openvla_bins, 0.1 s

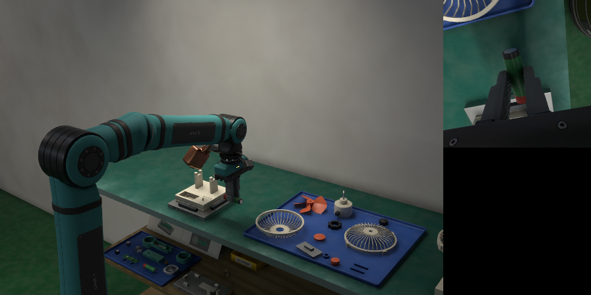R 36 153 1639, 6 93 37, -64 32 -70, 17. Camera 863, -5 -92 -38

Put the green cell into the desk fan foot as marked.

112 125 141 128 128 128 0
